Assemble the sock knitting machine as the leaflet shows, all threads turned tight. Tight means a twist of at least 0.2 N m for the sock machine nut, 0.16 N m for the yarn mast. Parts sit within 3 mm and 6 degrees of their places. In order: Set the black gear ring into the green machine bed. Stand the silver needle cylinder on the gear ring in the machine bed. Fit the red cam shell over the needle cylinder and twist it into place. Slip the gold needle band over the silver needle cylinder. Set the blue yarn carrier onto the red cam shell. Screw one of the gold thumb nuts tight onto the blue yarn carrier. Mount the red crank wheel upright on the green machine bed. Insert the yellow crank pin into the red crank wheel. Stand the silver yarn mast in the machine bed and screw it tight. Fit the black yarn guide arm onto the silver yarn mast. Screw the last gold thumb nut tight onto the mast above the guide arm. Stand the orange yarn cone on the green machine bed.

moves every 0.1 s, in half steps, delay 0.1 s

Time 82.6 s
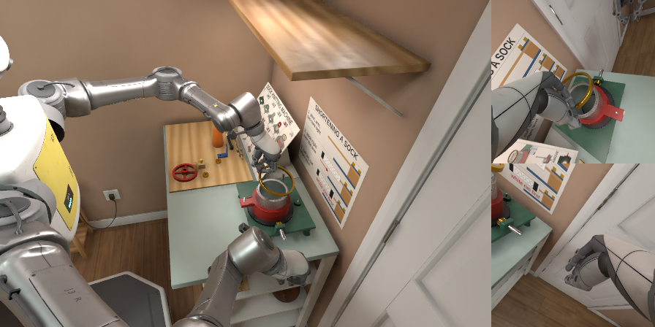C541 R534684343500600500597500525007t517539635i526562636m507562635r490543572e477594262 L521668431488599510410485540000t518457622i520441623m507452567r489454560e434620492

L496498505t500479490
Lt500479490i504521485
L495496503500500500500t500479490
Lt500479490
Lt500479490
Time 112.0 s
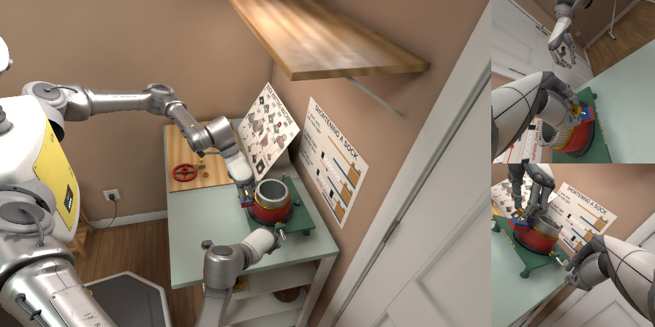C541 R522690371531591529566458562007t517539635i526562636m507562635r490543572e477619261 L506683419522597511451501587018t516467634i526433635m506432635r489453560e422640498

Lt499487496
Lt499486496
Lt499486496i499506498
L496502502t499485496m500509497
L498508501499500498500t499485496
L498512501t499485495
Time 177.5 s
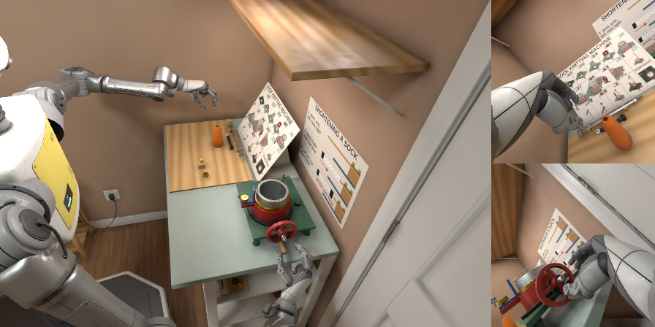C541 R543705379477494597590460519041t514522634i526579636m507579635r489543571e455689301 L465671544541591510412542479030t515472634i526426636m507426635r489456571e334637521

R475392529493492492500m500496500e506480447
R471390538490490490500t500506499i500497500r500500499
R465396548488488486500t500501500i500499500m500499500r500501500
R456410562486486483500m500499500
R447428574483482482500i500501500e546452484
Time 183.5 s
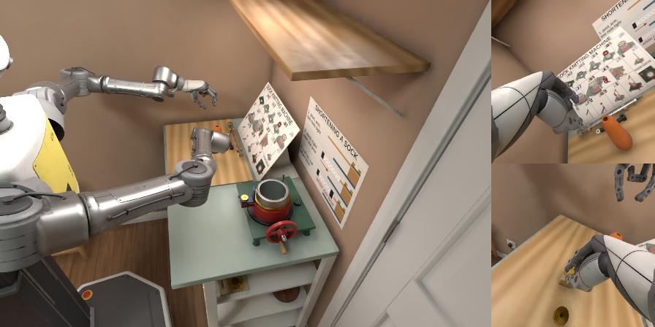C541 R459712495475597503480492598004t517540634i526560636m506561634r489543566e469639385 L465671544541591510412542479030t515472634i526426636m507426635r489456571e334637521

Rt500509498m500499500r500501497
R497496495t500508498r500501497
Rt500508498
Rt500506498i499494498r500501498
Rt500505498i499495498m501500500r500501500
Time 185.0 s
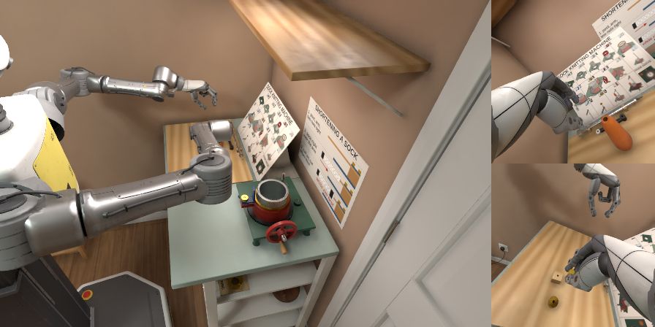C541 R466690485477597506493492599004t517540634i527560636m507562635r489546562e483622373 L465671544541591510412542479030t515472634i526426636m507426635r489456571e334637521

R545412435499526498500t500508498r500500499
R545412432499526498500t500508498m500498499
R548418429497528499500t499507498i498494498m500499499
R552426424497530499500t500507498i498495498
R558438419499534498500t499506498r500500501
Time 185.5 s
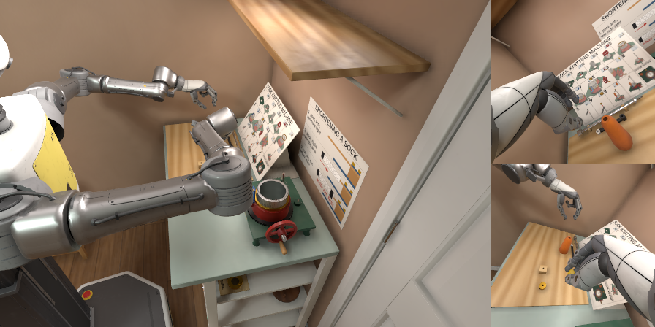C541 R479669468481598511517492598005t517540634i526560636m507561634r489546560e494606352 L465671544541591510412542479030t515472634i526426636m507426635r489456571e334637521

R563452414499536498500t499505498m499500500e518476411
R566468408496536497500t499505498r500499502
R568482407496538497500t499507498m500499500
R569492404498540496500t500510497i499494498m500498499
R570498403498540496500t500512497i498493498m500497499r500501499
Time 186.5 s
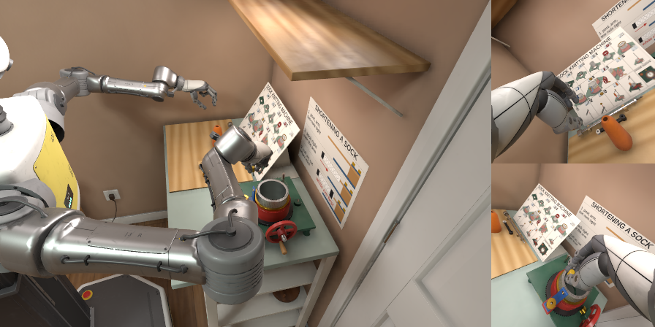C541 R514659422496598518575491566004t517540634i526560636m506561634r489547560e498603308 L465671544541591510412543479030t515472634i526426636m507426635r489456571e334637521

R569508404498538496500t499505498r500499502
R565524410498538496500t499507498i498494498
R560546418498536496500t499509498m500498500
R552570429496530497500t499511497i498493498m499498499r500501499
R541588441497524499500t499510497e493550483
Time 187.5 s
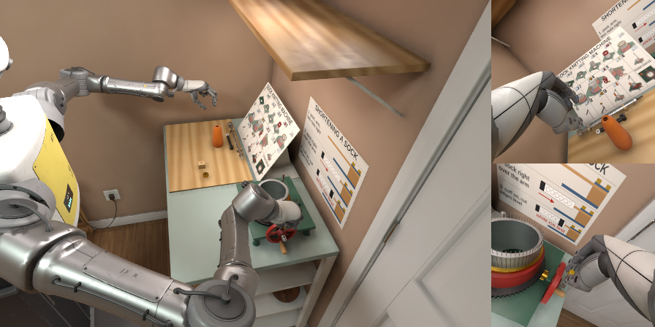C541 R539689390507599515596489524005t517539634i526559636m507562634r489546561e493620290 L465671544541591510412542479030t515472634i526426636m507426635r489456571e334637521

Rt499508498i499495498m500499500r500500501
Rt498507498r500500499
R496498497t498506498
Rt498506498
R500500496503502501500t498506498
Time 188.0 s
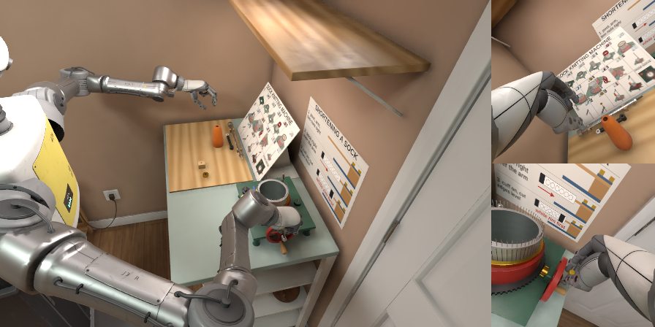C541 R539693389508599514596489524005t517539634i526559635m507562635r489546562e493623290 L465671544541591510412542479030t515472634i526426636m507426635r489456571e334637521

R501500497508502502500t498506499i499496499r500500501
R500502496511500503500t498506499
R500506496508500502500t498506498
R500510496505500502500t498505498
R499512498t498504499m500500499r500499501
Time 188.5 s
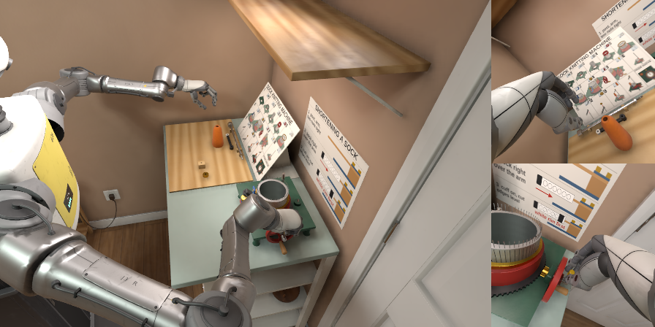C541 R539694389506598520597489523005t517540634i526560636m507562635r489546563e492625288 L465671544541591510412542479030t515472634i526426636m507426635r489456571e334637521

R499508498t498504499i499496499
R499504498t498504499r500499502
Rt498505498i499497499
Rt498505498
Rt498504499m500500501
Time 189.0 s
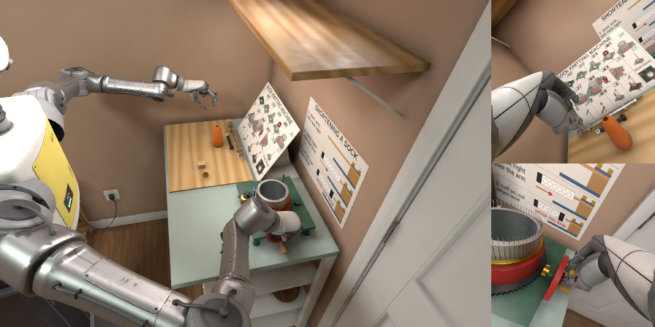C541 R539696389506598521597489523006t517539634i526559636m507562634r489545565e491627288 L465671544541591510412542479030t515472634i526426636m507426635r489456571e334637521

Rt498505499
Rt498506498i499495498m500498500r500500499
R499500498t498506498i499496498
Rt498505498m500499499
Rt498504499i499497499
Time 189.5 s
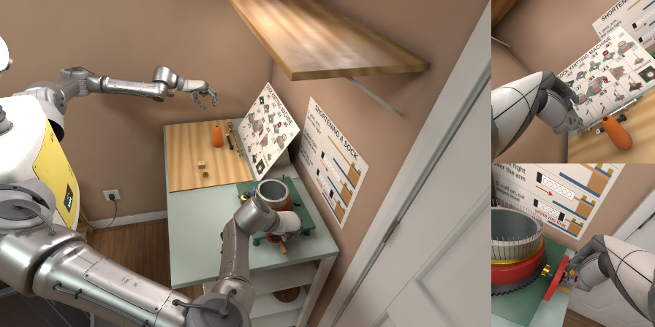C541 R539696389506598521597489523005t517539634i526559635m507562635r489545564e491627288 L465671544541591510412542479030t515472634i526426636m507426635r489456571e334637521

R499498498t498505499
Rt498507498i499496499
R499500498t498507498r500501499
R499506498t498507498m500498500
R499514498t498506498
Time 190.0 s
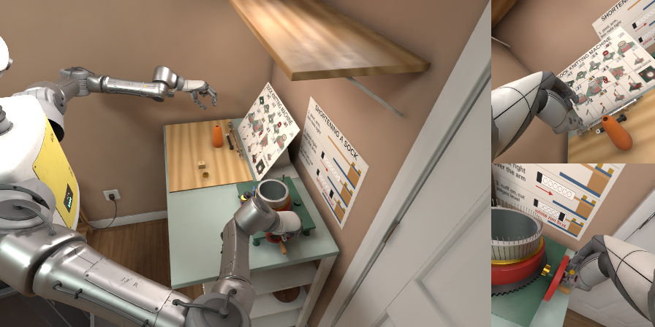C541 R539696390506598521597489523005t517540634i526560636m507562634r489545564e491627288 L465671544541591510412542479030t515472634i526426636m507426635r489456571e334637521

R498516496t498505499
R498514496t498505499m499499500e501506506
R499508498t498504499r500499501
Rt498505498
Rt499504498i499497499r500499502
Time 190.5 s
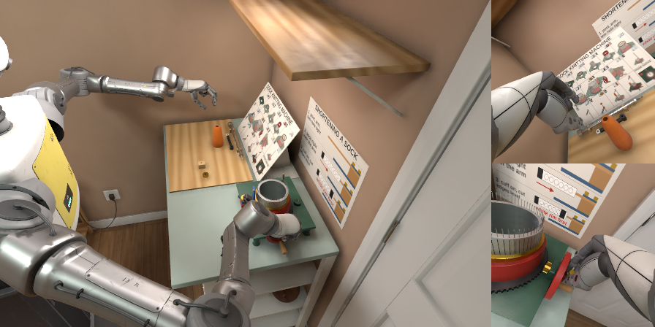C541 R539699390506598521597489523005t517539635i526559636m506562635r489545564e491629289 L465670544541591510412542479030t515472634i526426636m507426635r489456571e334637521

Rt499503499m501500500
Rt499502500i500498500
Rt500501500i500499500m500501500r500500499
Rt500501500i500501500m499500500
Rt500500499m499501500
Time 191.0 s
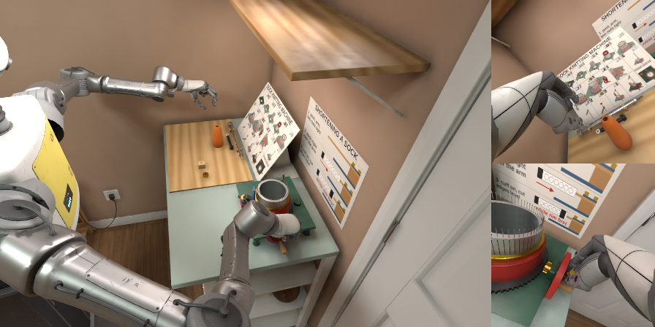C541 R539699390506598521597489523006t516538635i526559636m507562635r489544565e491629289 L465671544541591510412542479030t515472634i526426636m507426635r489456571e334637521

Rt500499500i500502500
Ri500502500m500502500
Rt499497500i500504500m500503500
Rt499494500i500510500m500507500r500500502
Ri500512499r500499504
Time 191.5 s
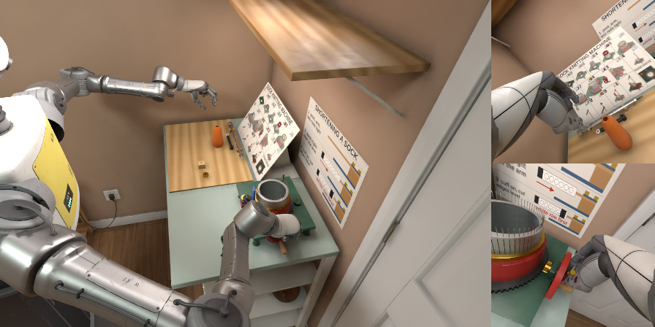C541 R539700390506598521597489523012t516536635i526562636m506565635r489544564e491629289 L465671544541591510412542479030t515472634i526426636m507426635r489456571e334637521

Rr500499505
Ri500502500m501501500r500500505
Ri500498501r500500503
R498494496
R499476494r500500501
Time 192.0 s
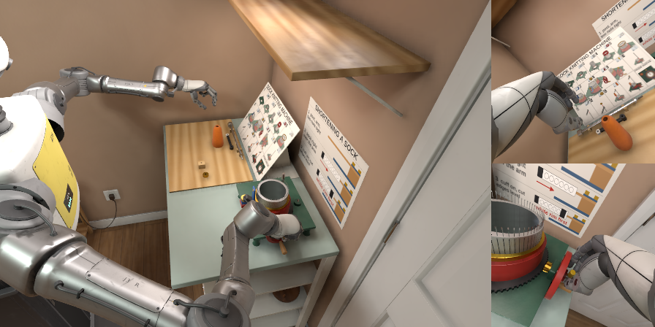C541 R539700390506598521597489523023t515531635i526571636m507570635r489543571e491629289 L465671544541591510412542479030t515472634i526426636m507426635r489456571e334637521

R498456492
R498444492
R496448493
R497466495
hold
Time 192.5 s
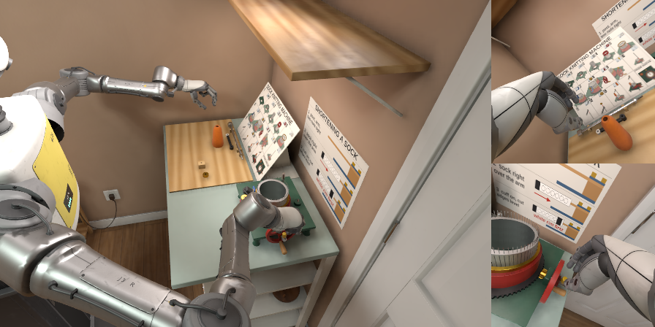C541 R539689388506598521597489523023t515531635i526570636m507570635r489544571e491623287 L465671544541591510412542479030t515472634i526426636m507426635r489456571e334637521

hold
R499498498
R502494499502502499500 L501500497499500503500t500499500i500504499m500501500
R523482506507504496500e504494507 L519518501499500510500t501496500i500505499m500505500
R549470515514508492500 L540540508496500518500t500496499i500503499m500502499
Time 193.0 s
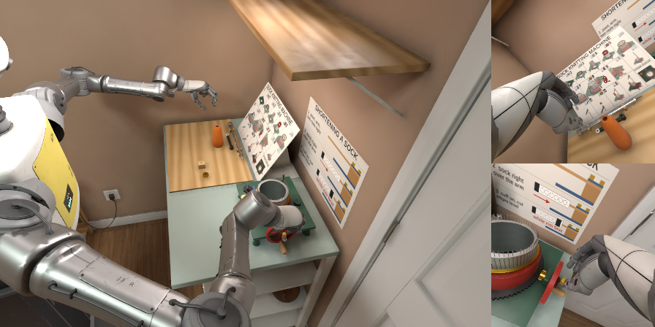C541 R539688388506598521597489522023t515531635i526570636m507570635r489544571e491622286 L465671544541591510412542479029t515472634i526427636m507426635r489456571e334637521

R575470525518512488500 L562562514494500526500t500500501m500501500
R590480533524514485500 L572572516491500530500t500499500i500501500m500501500
R596494535525516484500e504550541 L575574517492500532500t500497499m500502500
R592506532525516484500e501560549 L575576517493500533500t500499500i500499501m500501500
R575512525522512486500e501558547 L574574515495500532500t500499500i500499500
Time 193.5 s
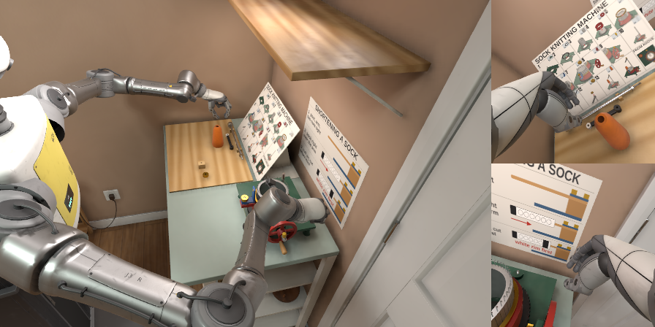C541 R561683397520591537597476508023t515531635i526570636m507570635r489544571e493627293 L481689548517599503404517477021t516468634i526431635m507430635r489456571e358639524

R555514518517510489500 L571572514495500532500t500495499i499502499m500502499r500500499
R530508509511506492500 L559558509495500525500t499500500i500501500m500499500r500501500
L544540506497500520500t500496499i500502500m500502500r500500499
L519522501t500493498i500504499m500504499r500500497
L504506500t501490497i499505498m500505498
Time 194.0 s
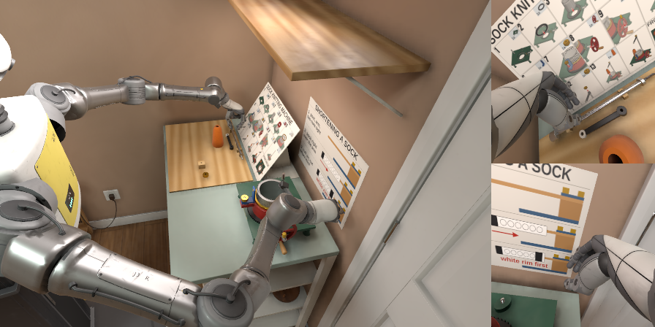C541 R572685401528585544595469500023t515531635i526570636m507570635r489544571e492637300 L495705551493600498403493478017t516465633i526432635m507431635r489457570e390643517

Lt499504502i500498501m500499501r500500502
Lr500500503
L498502496
L498518496500498500500t499503500
L496538497m500499500
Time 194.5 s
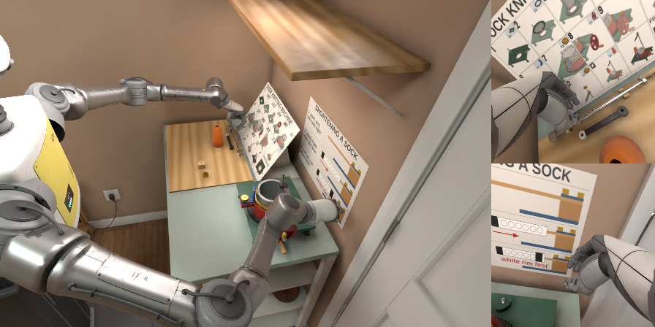C541 R572685401528585545595469500023t515531635i526570636m507570635r489544571e492637300 L496706551493600499403493477019t516467635i526431636m507432635r489456571e392643516

L495546498
L495544498
L495532498
L496522497
L498510496
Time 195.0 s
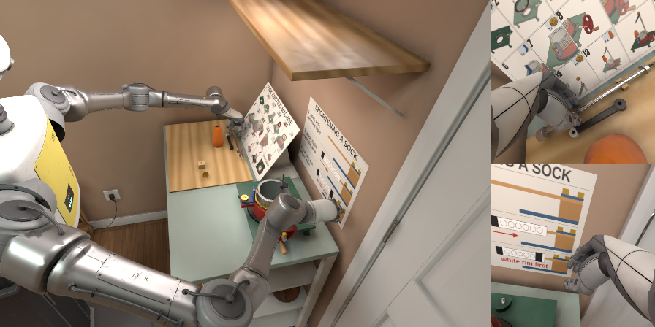C541 R572685401528585545595469500023t515531635i526570636m507570635r489544571e492637300 L495717551493600498403493477021t516468634i526431636m507431635r489456571e393648514

hold
hold
Lt500499500i500503500m500502500
Lt501495500i500506500m500505500
Lm500505500
Li500506500m500505500
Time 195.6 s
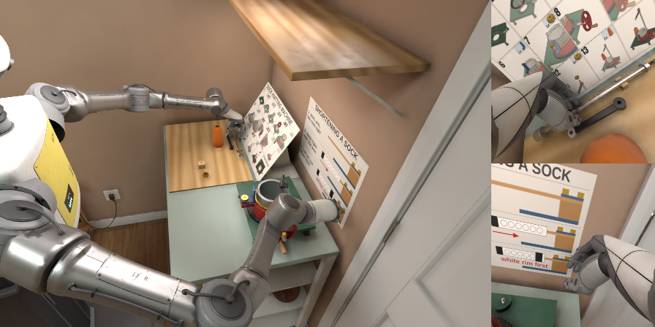C541 R572685401528585545595469500023t515531635i526570636m507570635r489544571e492637300 L495718551493600498403493477017t516466634i526433636m507433635r489456571e394649513

Lt501496500i500506500m500505500
Li500506500m500505500
Lt500501500i500507499m500505500
Lt500499500i500503499m500501500
Lt501492498i499504498m500502498r500500499
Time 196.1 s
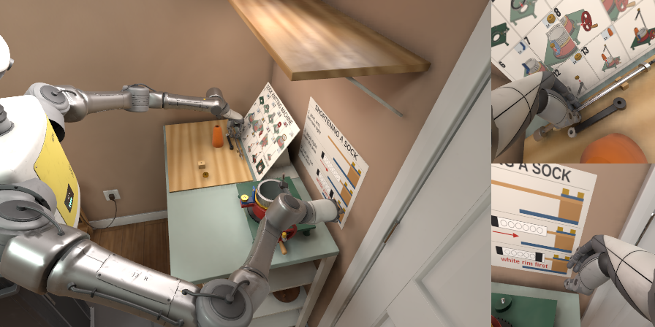C541 R572685401528585545595469500023t515531635i526570636m507570635r489544571e492637300 L495718551493600498403493477007t516463635i526441636m507440636r489456571e394649513

Lt502486496i498506497m500504497r500500497
Lt502483494i498508497m499506497
Lt502485495r500500497
Lt501485495r500500497
Lt501486496i497509497r500500497
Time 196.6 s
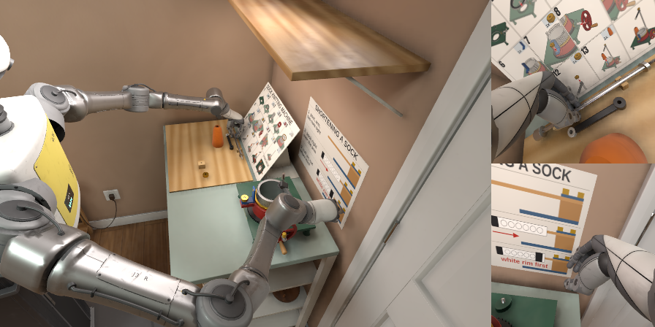C541 R572685401528585545595469500023t515531635i526570636m507570635r489544571e492637300 L495718551493600498403493477004t517461634i526441636m506440635r489456568e393649513

Lt501486495r500500497
Lt501486495r500499497
Lt501485495m500506497r500499497
Lt501486495r500499497
L496494497t501486495
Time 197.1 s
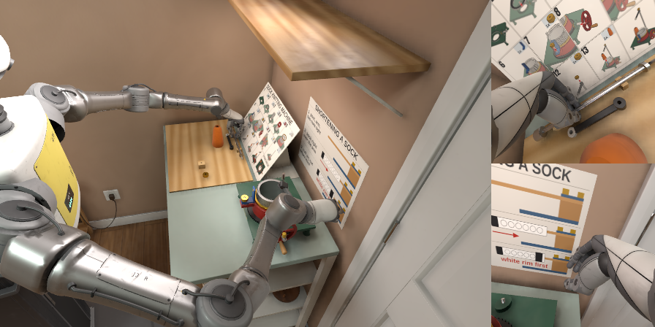C541 R572685401528585545595469500023t515531635i526570636m507570635r489544571e492637300 L495718551493600498403493477004t517461634i525441636m506440635r489455563e393649513

Lt501486495r500499498
Lt501485495
Lt501486495r500498499
Lt501486495
L498484496t501486495
L498466496t501486495
L499448498t501486495
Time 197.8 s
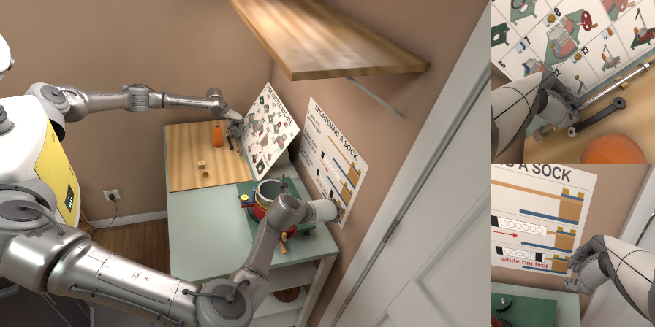C541 R572685401528585545595469500023t515531635i526570636m507570635r489544571e492637300 L495717551493600498403493477005t517461634i525441636m506440635r489453560e393649513

L498438496t500486496
L498446496t500486496
L498468496t500486496
Lt500485495
L499496498t500485495
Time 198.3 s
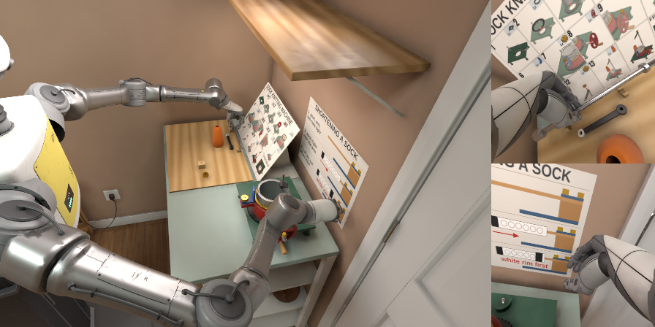C541 R571685401528585545595469500023t515531635i526570636m507570635r489544571e492637300 L495706551493600499403493477005t517462634i525441636m506440635r489453560e391644516

Lt500485495i499509497
Lt500485495
L501490493t500485495
L507470476496498497500t500485495
L517444455490498494500t500485495
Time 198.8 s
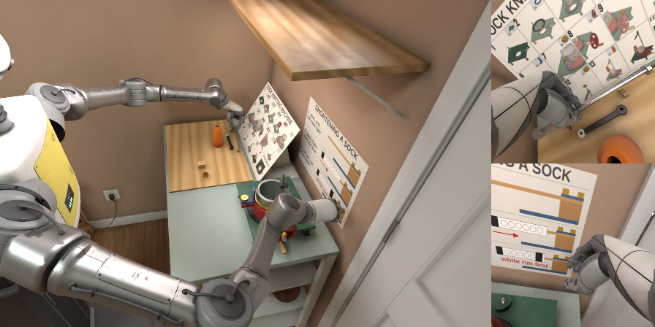C541 R572685401528585545595469500023t515531635i526570636m507570635r489544571e492637300 L495706551493600498403493477004t517462634i526441636m507440635r489453560e391644516

L525424437485498492500t500485495
L529414428481498494500t500485495
L532410424481498494500t500485495
L530410425481498494500t500485495m500505498
L530410425480498493500t500485495
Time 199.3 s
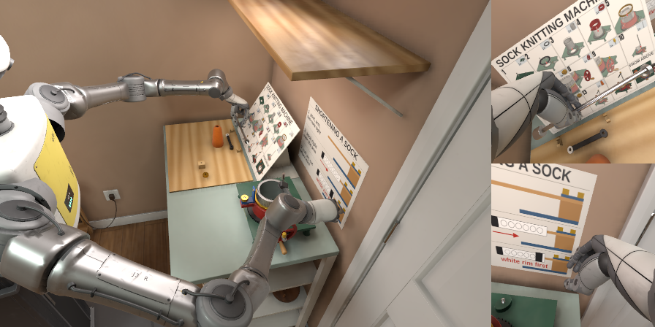C541 R572685401528585545595469500023t515531635i526570636m507570635r489544571e492637300 L501689536498599486403495475004t517462634i527441636m507440635r489453560e391640518

L530410425480496493500t500485495e524474498
L532412424480496493500t500485495
L533416423479498491500t500485495m499506497
L539426416476498490500t500485495
L540438410474496489500t500485495
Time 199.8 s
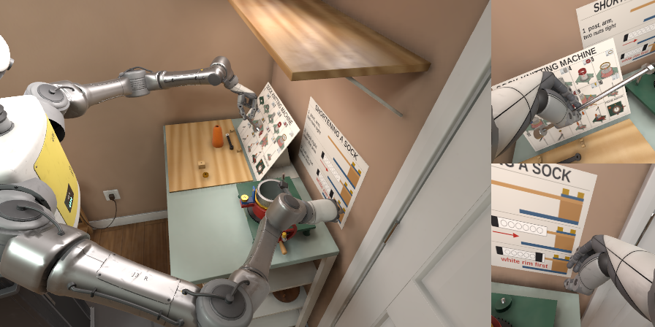C541 R572685401528585545595469500023t515531635i526570636m507570635r489544571e492637300 L510667516506595469404497473005t517462634i527441636m507440635r489453560e395634518

L545454406468496488500t500485495
L547470402466496487500t500485495
L550484398463496486500t500485495
L551494397463494486500t500485495
L551500397462494484500t500485495
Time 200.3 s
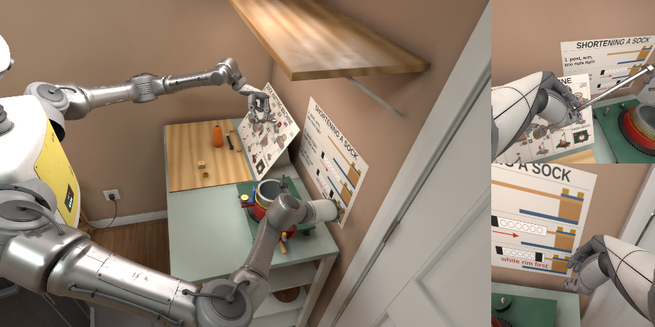C541 R572685401528585545595469500023t515531635i526570636m507570635r489544571e492637300 L523656491516582445404499471005t517462634i527441636m506440635r489453560e403639512

L551502397462494484500t500485495e538552452
L550506398461494482500t500485495e537558446
L552506399461494482500t500485495e538558439
L553516401458494482500t500485495
L556524402456492481500t500485495
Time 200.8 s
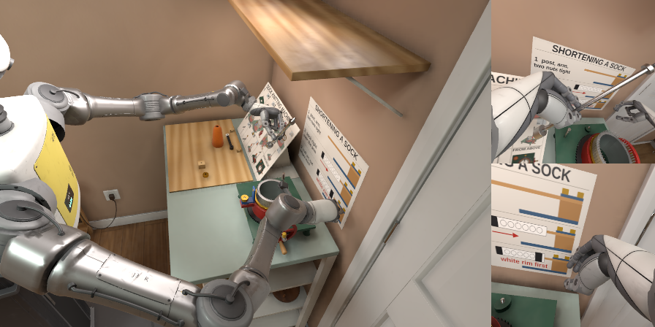C541 R572685401528585545595469500023t515531635i526570636m507570635r489544571e492637300 L537657464529556422406501466005t517462634i527441636m506440635r489453560e412653500

L556538406453492480500t500485495
L557548408450492479500t500485495
L556552418451492481500t500485495
L550552428457492483500t500485495
L534548450470494487500t500485495
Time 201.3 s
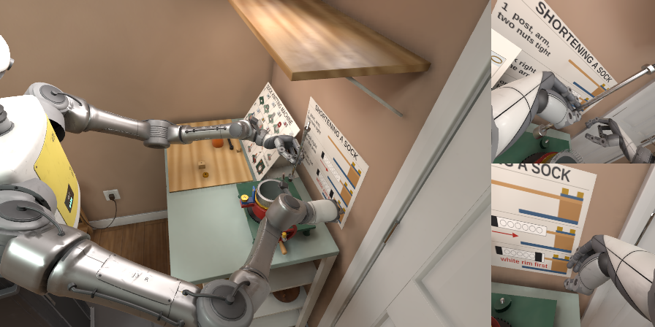C541 R572685401528585545595469500023t515531635i526570636m507570635r489544571e492637300 L551664442539519410408501461004t517462634i527442636m506440635r489453560e421669477

L516542471483496493500t500485495m500505498
L503526489t500485495
L496508497499498498500t500485495
Lt500485495
Lt500485495
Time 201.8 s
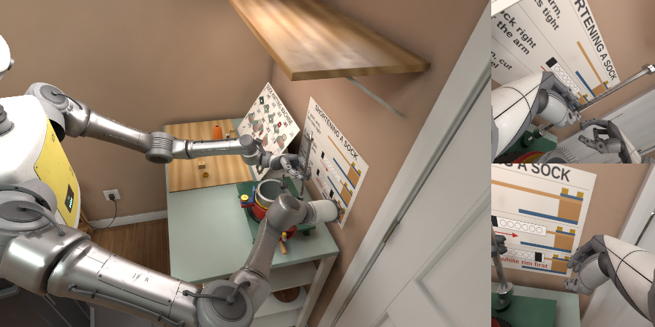C541 R572685401528585545595469500023t515531635i526570636m507570635r489544571e492637300 L558673432542498409409500458004t517462634i526442636m507440635r489453560e425673464

Lt500485495
Lt500485495
L495494503t500485495
Lt500485495
Lt500485495
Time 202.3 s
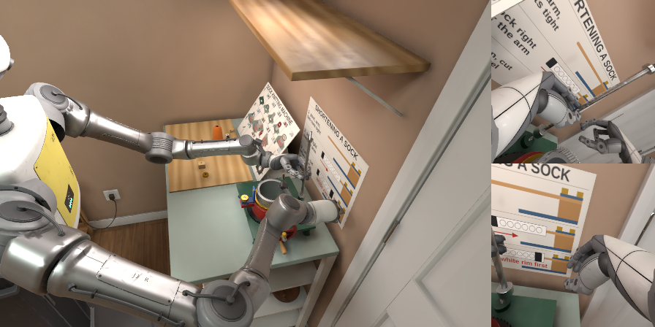C541 R572685401528585545595469500023t515531635i526570636m507570635r489544571e492637300 L558673432543498410410501457004t517462634i526442636m507440635r489453560e425673464

Lt500485495
Lt500485495
Lt500485495
L494496501500500504500t500485495
L492494502499500512500t500485495
L492494502498500513500t500485495e503484526
